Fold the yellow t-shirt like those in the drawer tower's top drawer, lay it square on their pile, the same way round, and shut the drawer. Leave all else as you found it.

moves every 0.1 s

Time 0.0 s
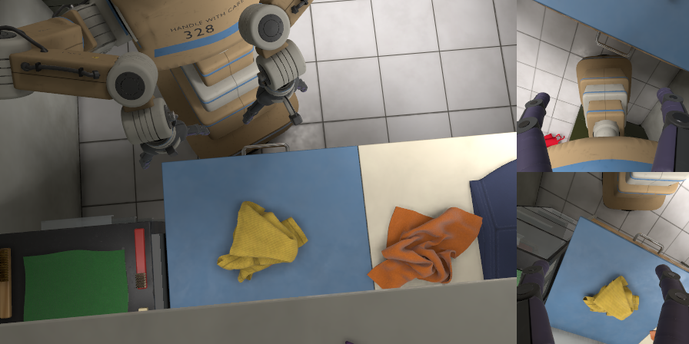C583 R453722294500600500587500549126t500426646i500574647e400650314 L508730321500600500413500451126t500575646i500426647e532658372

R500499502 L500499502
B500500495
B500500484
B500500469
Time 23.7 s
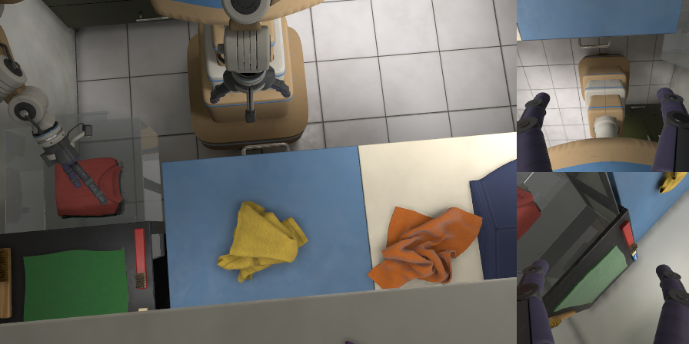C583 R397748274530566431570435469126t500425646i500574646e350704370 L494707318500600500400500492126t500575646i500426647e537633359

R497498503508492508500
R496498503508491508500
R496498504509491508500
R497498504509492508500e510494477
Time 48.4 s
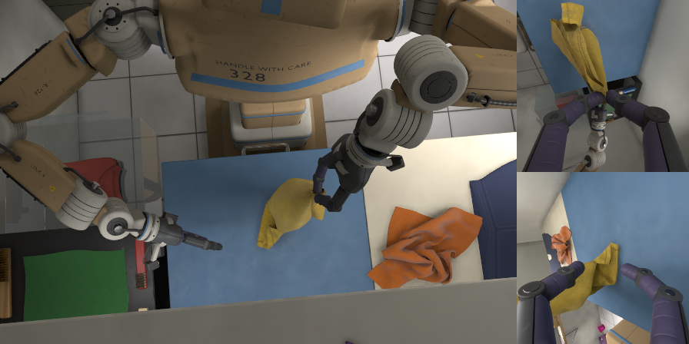C583 R469745242573564476439577520043t500470646i500530646e380680296 L525684267468588466512468406000t500510645i500494644e599629299

R501477501e501485500 L502478501e499483497
R501478501e501484500 L501478502e499483497
R501479502e501484500 L501479502e499484497
R501479501e501485500 L501480501e499484497
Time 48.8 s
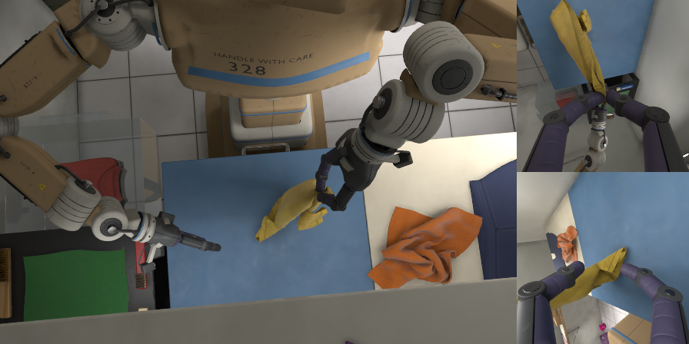C583 R469736242573564476439577520043t500470646i500530646e380673297 L525675267468588466512468406000t500510645i500494644e598622298

R501478501e501485500 L501479501e499484497
R501479502e501485500 L501478502e499484497
R501479502e501485500 L501479502e499484497
R501480501e501485500 L501480502e499484497
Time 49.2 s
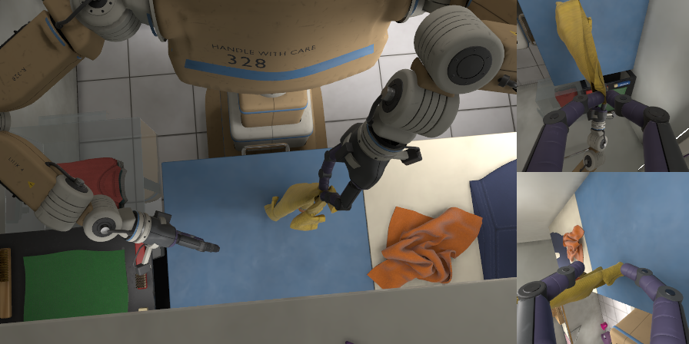C583 R469727242573564476439577520043t500470646i500530646e380666298 L525666267468588466512468406000t500510645i500494644e598614297

R501479501e501485499 L501480502e499484497
R501479501e501485500 L501480501e499484497
R501478501e501485500 L501479501e500482498
R501480501e502486500 L501480502e500482498
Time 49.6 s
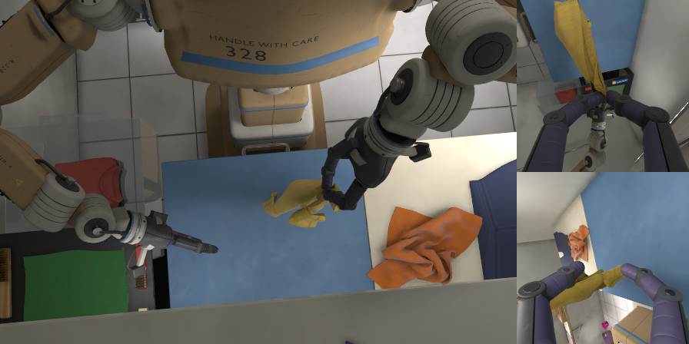C583 R469719242573564476439577520043t500470646i500530646e380660298 L524658267468588466512468406000t500510645i500494644e598606296

R501484502e502488500 L502483502e501483497
R501489502e502493500 L502489502e501488497
R501494501e502501500 L501495502
Re501504500
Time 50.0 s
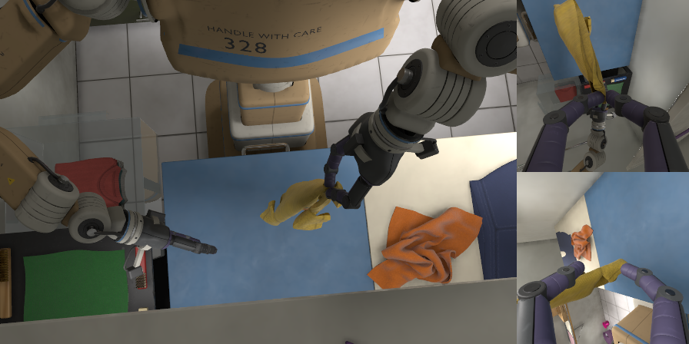C583 R469714242573564476439577520043t500470646i500530646e380657299 L525653267468588466512468406000t500510645i500494644e598601296

hold
hold
hold
hold
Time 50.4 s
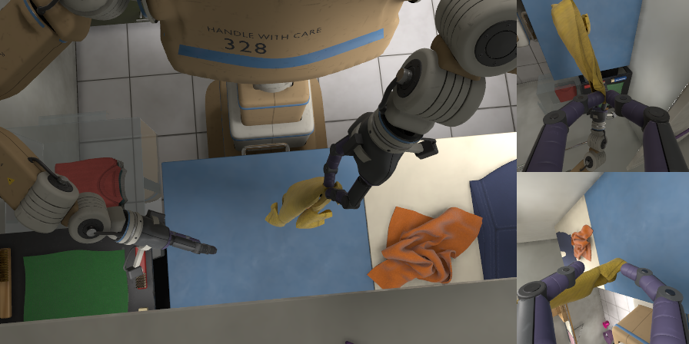C583 R469714242573564476439577520043t500470646i500530646e380657299 L525653267468588466512468406000t500510645i500494644e598601296

hold
hold
hold
hold
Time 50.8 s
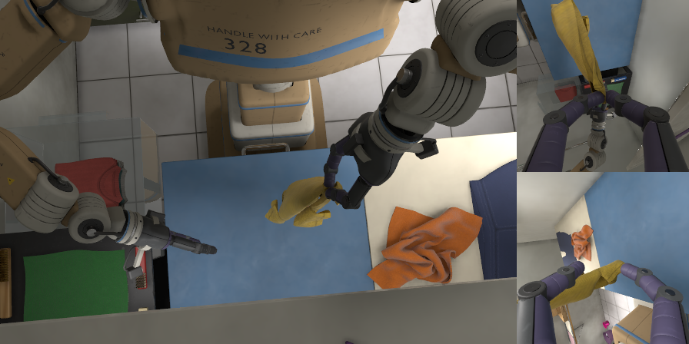C583 R469714242573564476439577520043t500470646i500530646e380657299 L525653267468588466512468406000t500510645i500494644e598601296

hold
hold
hold
hold
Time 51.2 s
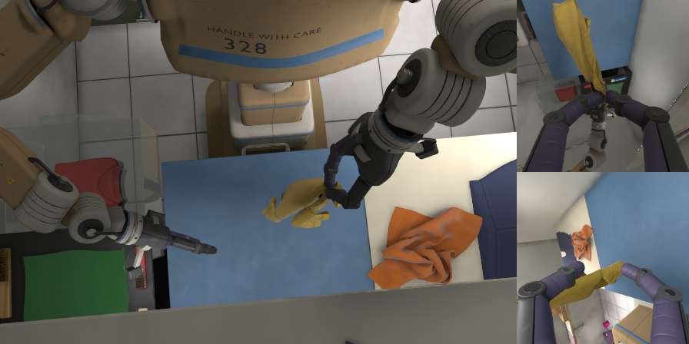C583 R469714242573564476439577520043t500470646i500530646e380657299 L525653267468588466512468406000t500510645i500494644e598601296

hold
hold
hold
hold
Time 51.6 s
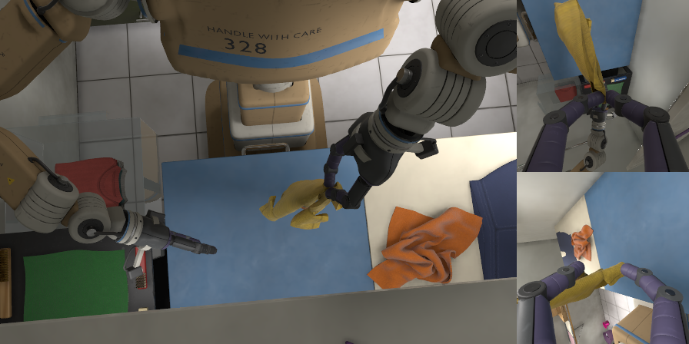C583 R469714242573564476439577520043t500470646i500530646e380657299 L525653267468588466512468406000t500510645i500494644e598601296

hold
hold
R502498502502501499500t500494500i500506500 L501499501499503499500
R502498503504502499500 L501499501498506498500e502496503
R502499505505503498500 L501498501497509497500e503493507
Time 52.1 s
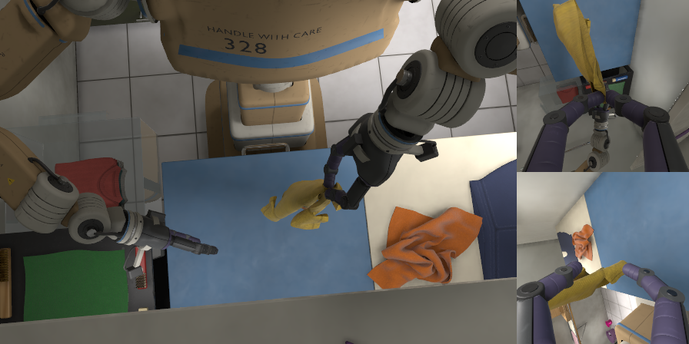C583 R469714243573564477440577523051t500465646i500533646e380657299 L524653266468589466507467406000t500510645i500494644e598600296

R502498506506504497500 L501498502497511496500e503492508
R502498506507505497500 L501498501496512496500e503491508
R503498505507505497500 L501498501496513496500e503491508
R503498505507505497500 L501499501496513496500e502492508
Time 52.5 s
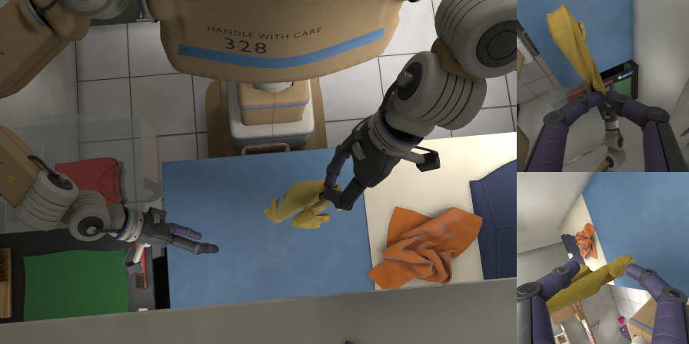C583 R470714245575563478446576535055t500464646i500535646e380658300 L524653266468589467488462408000t500510645i500494644e599596300

R503498505508505497500 L501499501496513496500e501492508
R502498506508504496500 L501498501496513496500e500492508
R502498506507504496500 L501498501496512496500
R502498505507505497500 L501499501496512495500
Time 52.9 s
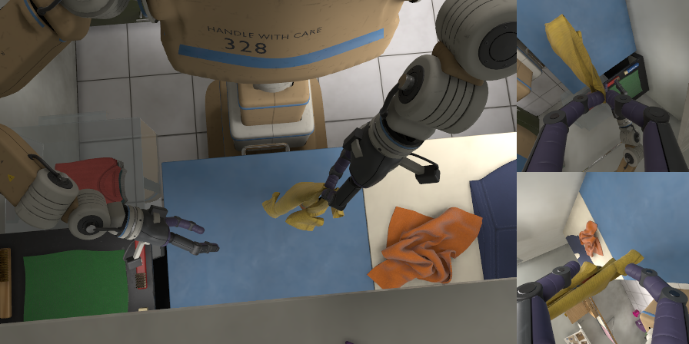C583 R470714246577561480453575547055t500464646i500535646e379658300 L524653266467589468469458415000t500510645i500494644e599593303

R503498505507505497500 L501499501496513495500
R503498506507505497500 L501499501496513496500
R503498506508504497500 L501498501496512496500
R503498505508504497500 L501498501496512496500
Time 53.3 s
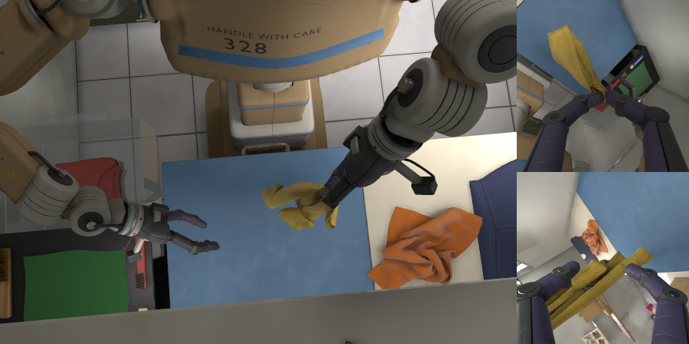C583 R471714248578560482460570559055t500464646i500535646e379659301 L524653266468589469450456425000t500510645i500494644e599592304

R503498505507505497500 L501499501496513496500
R502498505507505497500 L501499501497513495500
R502498506507504496500 L501498501497512495500
R503498506507504496500 L500498501496512496500
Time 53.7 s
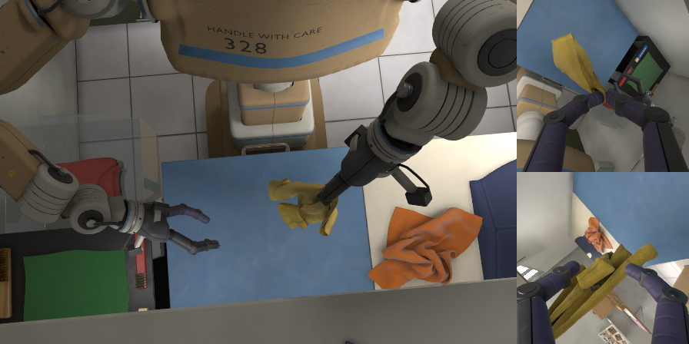C583 R472713250580557483468565569055t500464646i500535646e378660302 L524653266468590471434457439000t500510645i500495644e598592304

R503498506507505497500 L500499501496512496500
R503498505507505497500 L501499501496513496500
R502499505507505497500 L501499501496513496500e498497503
R502499506507504497500 L501499501496512496500
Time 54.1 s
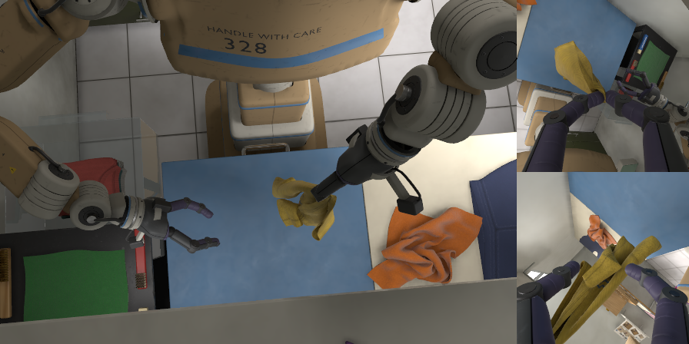C583 R473713252582555483477559578055t500464646i500535646e378660304 L524653265468590472421458456000t500510645i500495644e598591305

R502498506507504497500 L501498501496512495500e497500498
R503498505508505497500 L501498501496512495500
R503498505508505496500 L500499501496513496500
R503498506507504496500 L501499501496513496500
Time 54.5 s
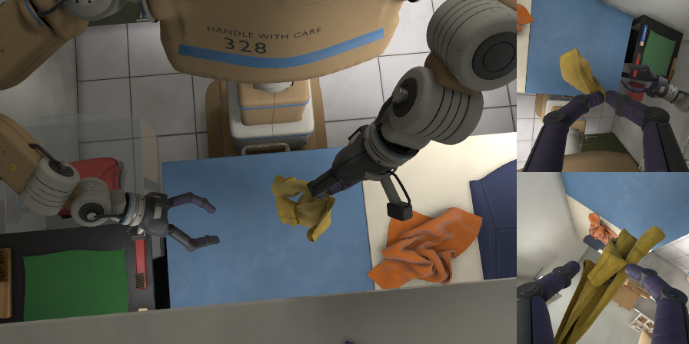C583 R473713254583553483485550585055t500464646i500535646e377661305 L523653265469591472411462474000t500510645i500495644e596590304

R503498506507504497500 L501498501496513496500
R503498506507505497500 L501498501496512495500
R502498506507505497500 L501499501496512495500
R502498506507505497500 L500499501496513496500
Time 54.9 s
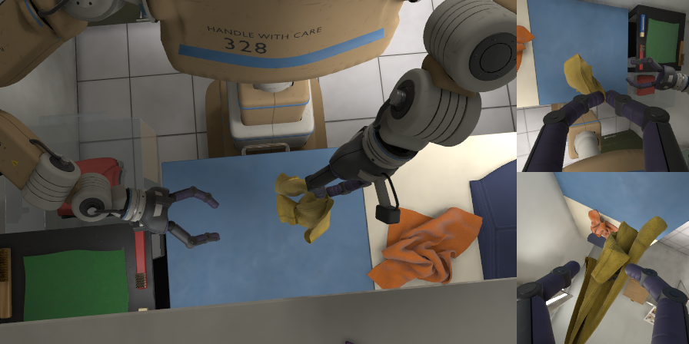C583 R474713256584551483494541591055t500464646i500535646e377662306 L523653265471592472406468493000t500510645i500495644e595589305

R503498505508505497500 L500499501496513496500
R503498505507504497500 L501499501496512496500t500487494
R503498505507504496500 L501498501496512496500
R502498506507505496500 L501498501496513495500
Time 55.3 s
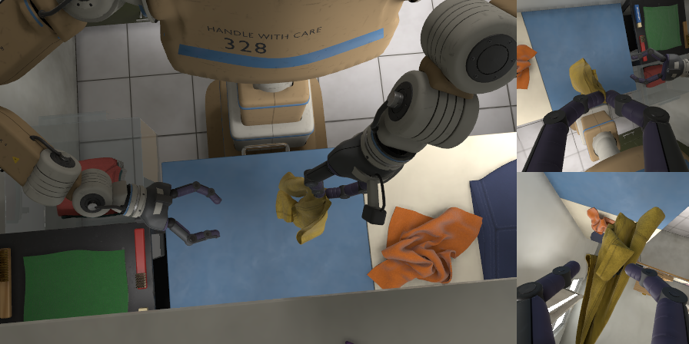C583 R475712257586548483502530595055t500464646i500535646e376662308 L523653264471592473404474513000t500510645i500495644e595589306

R502498506507505497500 L501499501496513495500
R503498506507504497500 L501499501497512496500
R503499505507504497500 L501499501497512496500
R503499505508505497500 L501499501496513496500
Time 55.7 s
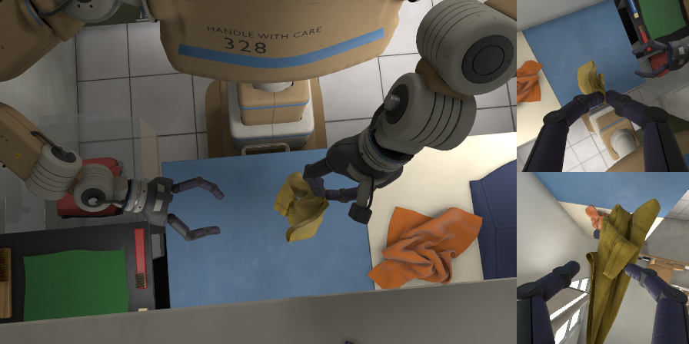C583 R476712259587546482510520598055t500464646i500535646e375663309 L523653264472592474407482533000t500510645i500495644e593588306

R502498506508505497500 L501498501496513496500
R502498506507505497500 L501498501496512495500
R503498506507504497500 L500499501496512495500
R503498505506504497500 L500499501496511496500
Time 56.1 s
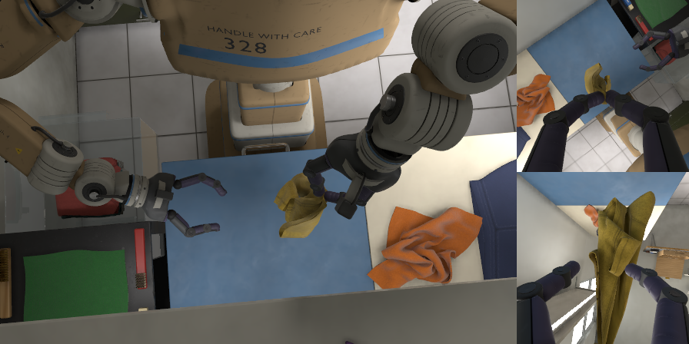C583 R476712261588544481518508598055t500464646i500535646e375664311 L522653264474593473414490551000t500510645i500495644e592587307

R502499505505504497500 L501499501497510497500
R502498504504503498500 L502499502498507498500
R502498503503501499500 L501498502498505498500
L501498501499503499500
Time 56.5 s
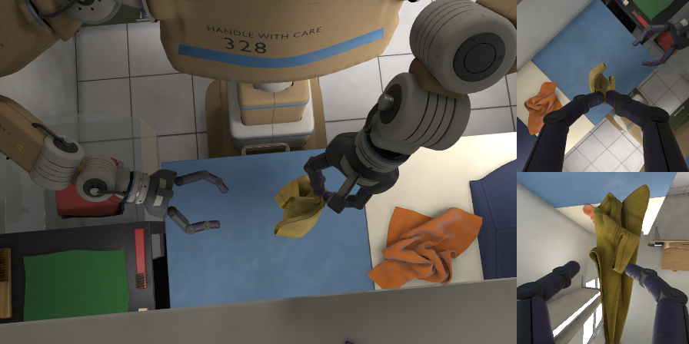C583 R477712262588542480522501598055t500464646i500535646e374664312 L522653264474593473420496560000t500510645i500495644e591586307

hold
hold
hold
hold
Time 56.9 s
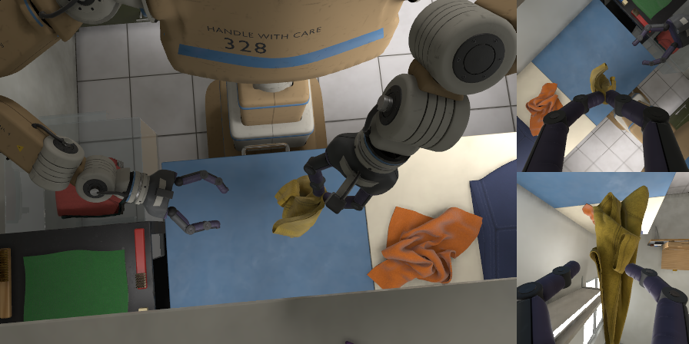C583 R477712262588542480522500598055t500464646i500535646e374664312 L522653264474593473421496561000t500510645i500495644e591586307

R501499502
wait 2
R505497499497499500500t500505500i500496500
R509496497494497501500
R512495495490495502500t500505500i500496500
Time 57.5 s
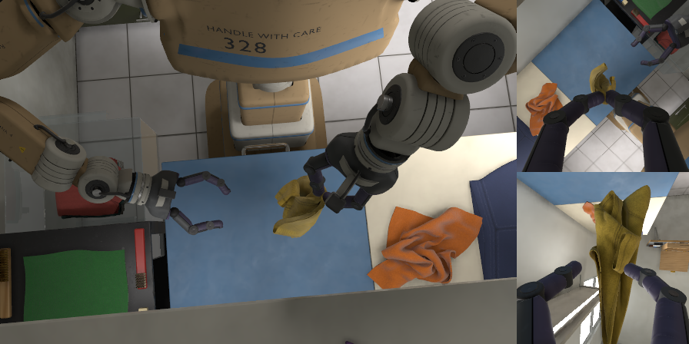C583 R479711261589542480520505598049t500467646i500533646e375665310 L522653264474593473421496561000t500510645i500495644e591586307

R515494494488494503500t500504499i500495499
R517494494487493503500t500512497i500482496e510502484
R518496494487493503500t500505499i500494499
R519497495487493503500t500497501i500503501
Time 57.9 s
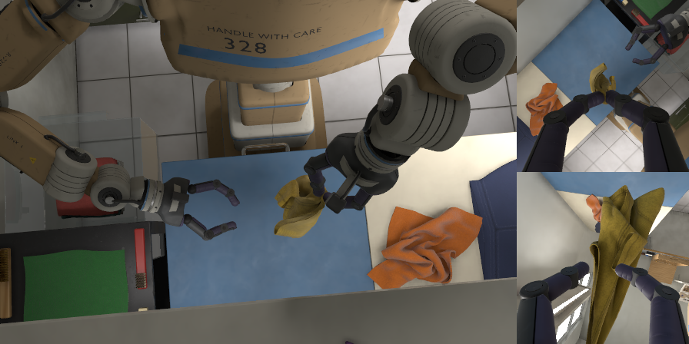C583 R485710258589542481509524597028t500477644i500521644e379666304 L522653264474593473421496561000t500510645i500495644e591586307

R520497496487493503500
R520497495487494502500
R520498495487494502500i500503501
R521498495487493503500
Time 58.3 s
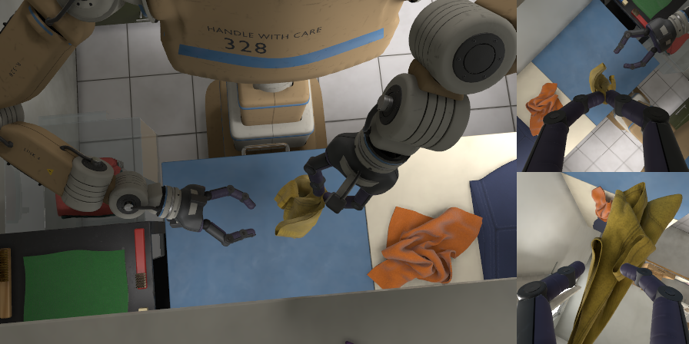C583 R494709256589542482498542591043t500470646i500529646e385669298 L522653264474593473421496561000t500510645i500495644e591586307

R522499496488494503500
R522502497493496502500
R522505497497499501500
R521507498
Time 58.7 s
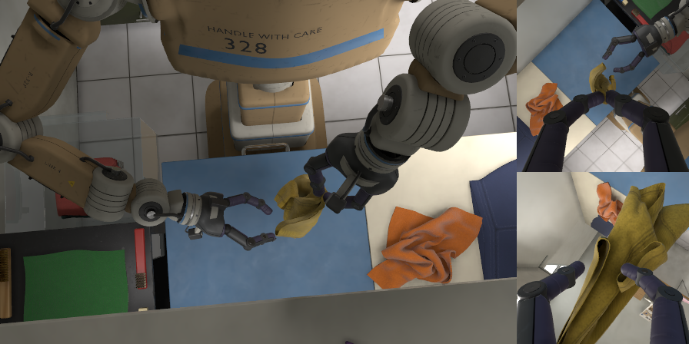C583 R503711253589542483491552585044t500470646i500530647e392672292 L522653264474593473421496561000t500510645i500495644e591586307

R519508498
R515507499 L501499502
R511505500
R506502501
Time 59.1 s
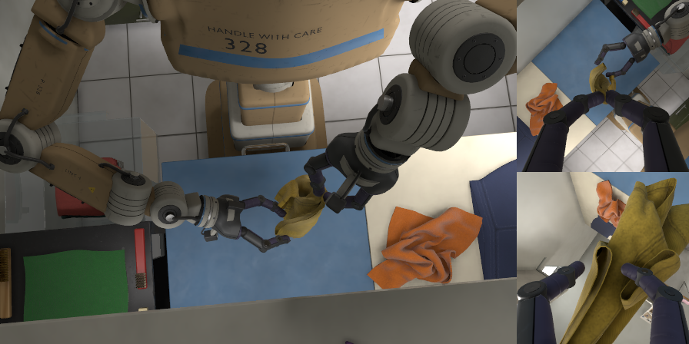C583 R509714252589542483491552585044t500470646i500530647e398675290 L522653264474593473421496561000t500510645i500495644e591586307

hold
hold
hold
hold
hold
R500499501
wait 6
Rt500505500i500495500
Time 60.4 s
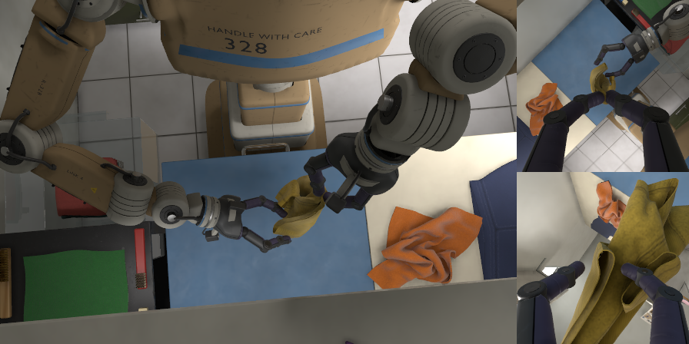C583 R510715252589542483492552585044t500470646i500530647e398675290 L522653264474593473421496561000t500510645i500495644e591586307

hold
Rt500505500i500495500
Rt500505500i500495500
Rt500505500i500495500
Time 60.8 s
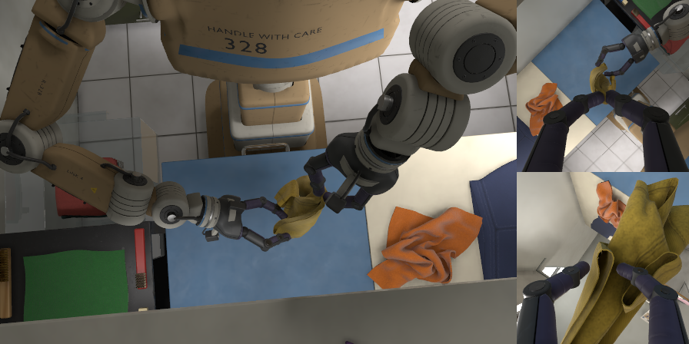C583 R510715252589542483492552585030t500477646i500524647e398675290 L522653264474593473421496561000t500510645i500495644e591586307

Rt500505500i500495500
Rt500505500i500495500
Rt500505500i500495500
Rt500505500i500495500
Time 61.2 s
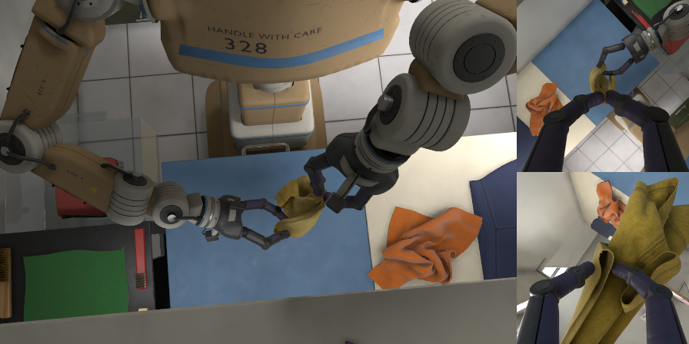C583 R510715252589542483492552585018t500483646i500518647e398675290 L522653264474593473421496561000t500510645i500495644e591586307

Rt500505500i500495500
Rt500505500i500495500
Rt500505500i500495500
Rt500505500i500495500
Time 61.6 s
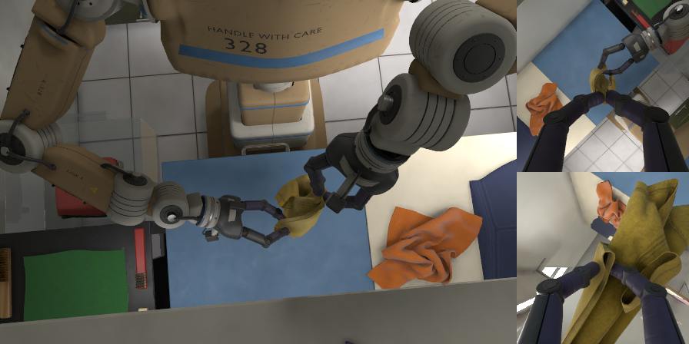C583 R510715252589542483492552585006t500489646i500512647e398675290 L522653264474593473421496561000t500510645i500495644e591586307

Rt500505500i500495500
Rt500505500i500495500
Rt500505500i500495500
Rt500506500i500494500
Rt500507499i500493499
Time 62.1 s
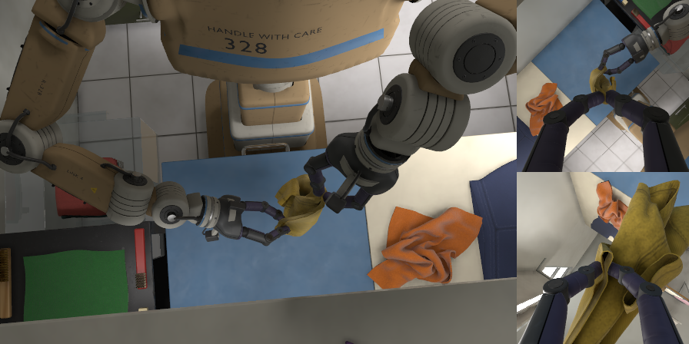C583 R510715252589542483492552585000t500493647i500510648e398675290 L522653264474593473421496561000t500510645i500495644e591586307

Rt500505498i500493497
Rt500519490i500473486
Rt500529481i500458471
Rt500535475i500452462
hold
Rt500534476
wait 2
R499498502 L503499502500497501500
R496496502500501501500 L505498502501494502500
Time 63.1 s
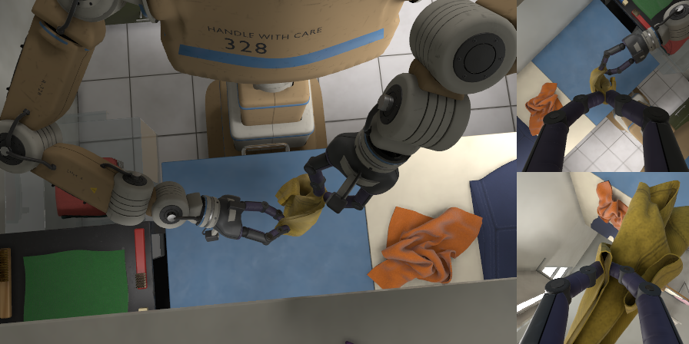C583 R509714252589542483492552585000t500495647i500510648e398675290 L523653264474593473420495560000t500510645i500495644e591586307

R494494501501502503500 L507498502503491504500
R493493501501502503500 L509499502503489505500
R493493501501502503500 L510499502503488504500
R493492502501503503500 L509499503504487504500
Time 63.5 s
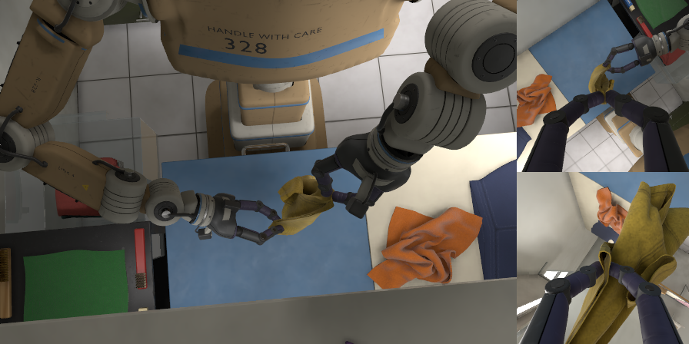C583 R506712252587546481492550586000t500495647i500510648e396673290 L526653264473592472412488546000t500510645i500495644e595587307

R492492501501503503500 L509499503504487505500
R493492502501502503500 L509499502503488505500
R493492502502502504500 L509499502503488504500
R493492501502502504500 L509499502504487504500
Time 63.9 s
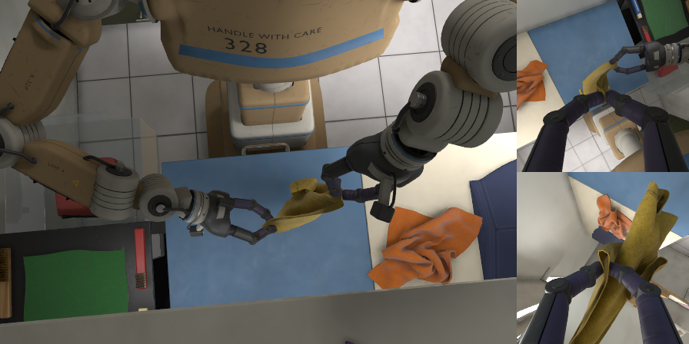C583 R502710252583551478493548587000t500495647i500510648e393669290 L529653264472592472406480528000t500510645i500495644e599589307

R493491501501502503500 L508499502504487504500
R493491502501502503500 L508500502503487505500e508502502
R494490502501502503500 L507501502503488505500
R494490502501503504500 L508500502504488505500
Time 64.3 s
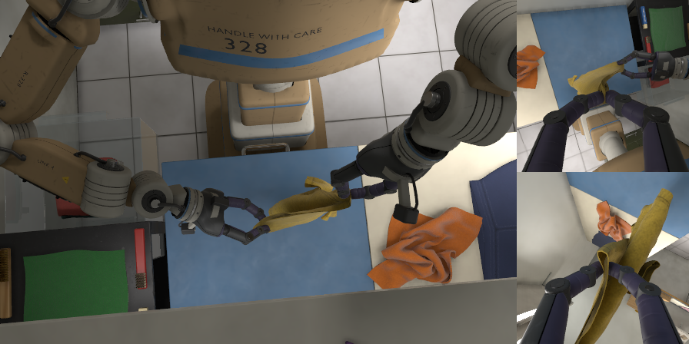C583 R499706252580555477494546588000t500495647i500510648e392666290 L532653264471591472404472508000t500510645i500495644e603590308

R494491502501502504500 L508501502504488504500
R494491502502502503500 L508501502503487504500
R493490502502502503500 L508501502503487505500
R494490502501502504500 L507501502503488505500
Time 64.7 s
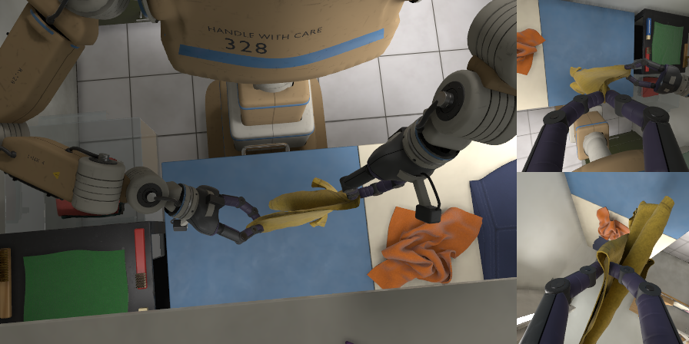C583 R496703253577559475495544590000t500495647i500510648e390661289 L536654264470591471407465488000t500510645i500495644e607592308

R495489502501502504500 L507501501503488504500
R495489502501502503500 L507502501504487504500
R494490502501502503500 L506502502504488505500
R494489502501502503500 L506502502503488505500
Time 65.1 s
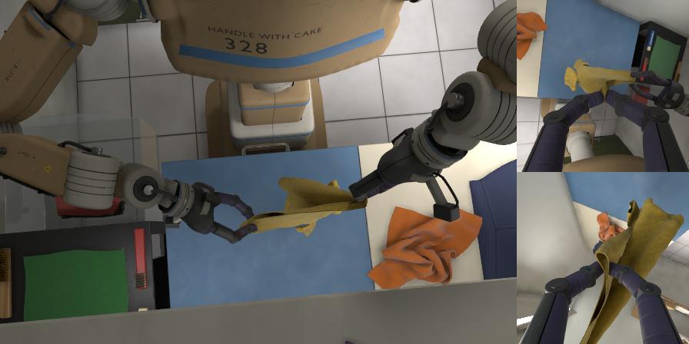C583 R493699253573563474496543590000t500495647i500510648e390657288 L538655264469590470413460469000t500510645i500495644e610594308

R495488502502503503500 L506502502503487504500
R496489503502503504500 L506502501503488504500
R496489503501502504500 L506503501504488505500
R496489502501502503500e502485496 L506503501504487505500
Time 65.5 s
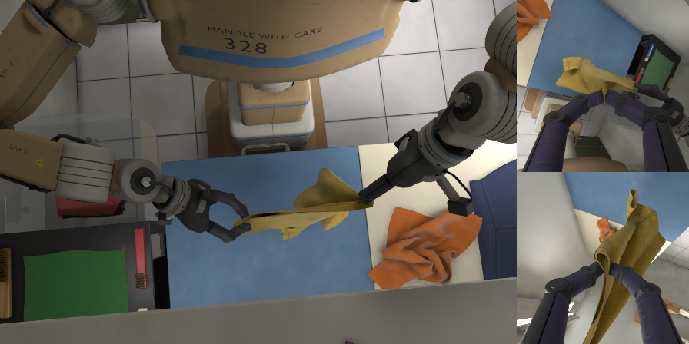C583 R491695253568567472497540591000t500495647i500510648e391652286 L541657264469590469424457452000t500510645i500495644e613596308

R496488502501502503500 L505503501503487504500
R495488503501502504500 L505503502503488504500
R496488503501502504500 L505503502503488504500
R497488502502502503500 L504503501503488505500
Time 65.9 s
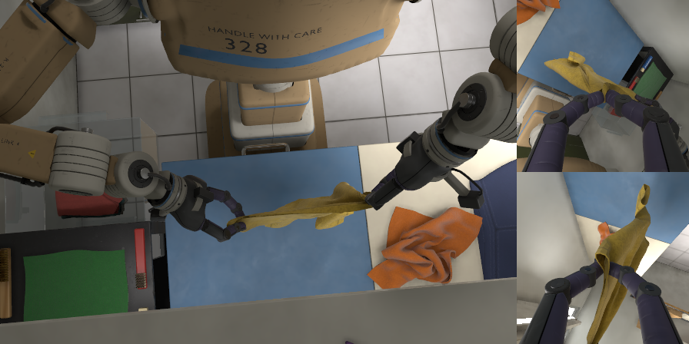C583 R488690254564571471498539592000t500495647i500510648e391646285 L543659264469589468437455436000t500510645i500495644e615598308

R497488503502502503500 L504503501504488505500
R497488503501503504500 L504503501504487504500e503502500
R497488503501503504500 L504503501503487504500e502501500
R497487503501502503500 L503503501503488505500e503503499
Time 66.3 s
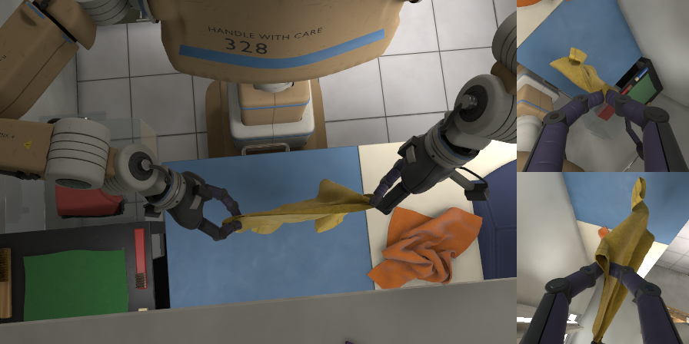C583 R487686254559575470500537593000t500495647i500510648e393640284 L544661264469589467454455423000t500510645i500495644e616599308

R497487503501502503500 L503504501503488505500
R497487503501503504500 L503504501503487504500
R498487503501503504500 L503504501504487504500
R498487503502502503500e506482499 L503504501504488505500
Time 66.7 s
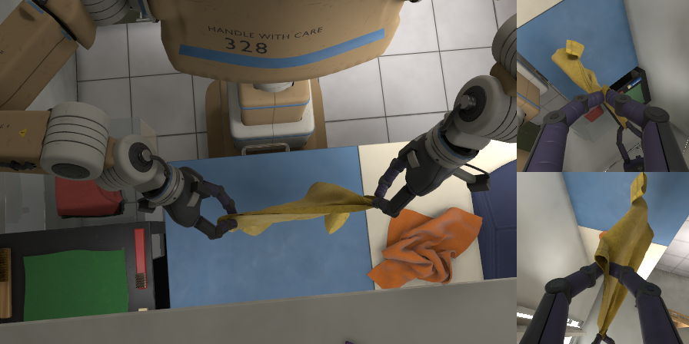C583 R485680255554578469502535593000t500495647i500510648e396634282 L545663263469589466473457414000t500510645i500495644e617600307

R498488503502502503500e505482500 L502504500503488505500
R498487503501502503500e506483500 L501504501503487504500
R499487503501502503500e507483500 L501504501503488504500
R499487503501502504500e508481500 L501504501503488505500
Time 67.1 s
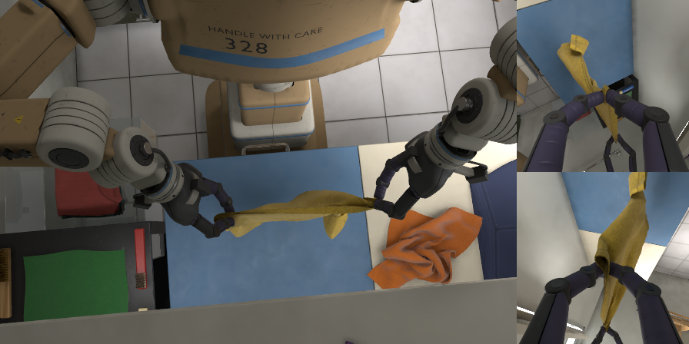C583 R484676256550581469504533594000t500495647i500510648e398626283 L546665263470588464492460409000t500510645i500495644e618602307

R500487503501502504500e507480501 L501504501504487505500
R500487503502503503500e507483501 L501504500504487504500
R500488503502502503500e507485501 L501503500503489504500
R499490503501502503500e506486502 L500503501502491504500
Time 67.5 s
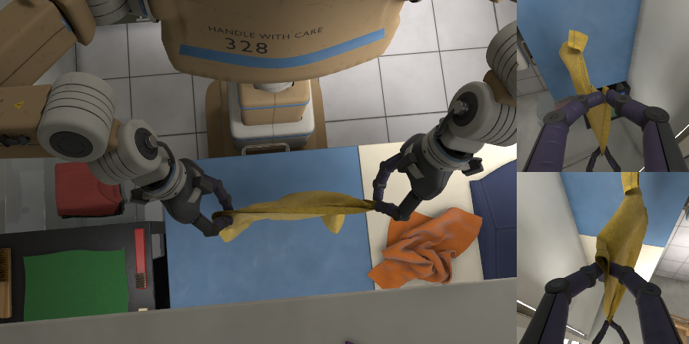C583 R484671256545584470505531595000t500495647i500510648e401618283 L547668262470588464512466407000t500510645i500495644e618603306

R500492503e504488503 L500502501501493502500
R500494502500501501500e503492502 L500501501501495501500
Re502496501 L500499501501497501500
hold
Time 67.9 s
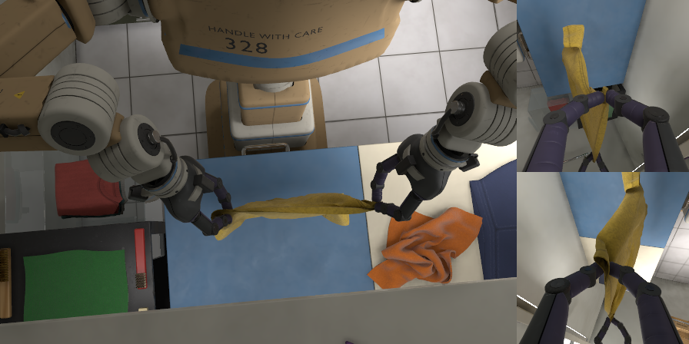C583 R484669257543585469506531595000t500495647i500510648e402614284 L547669262471588463520468407000t500510645i500495644e618604305

hold
L500499502
hold
hold
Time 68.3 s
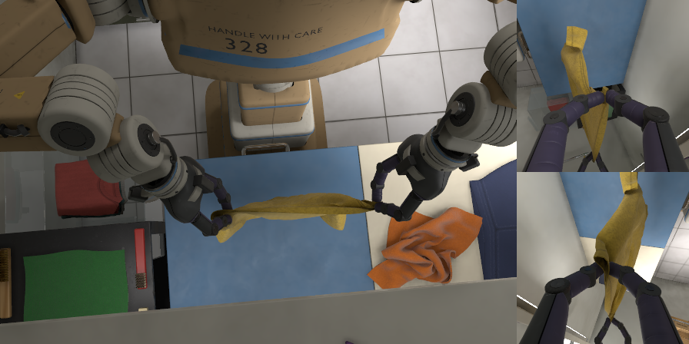C583 R484669257543585469506531595000t500495647i500510648e402614285 L547669262471588463520468407000t500510645i500495644e618604305

hold
R499499502
L499499502
hold
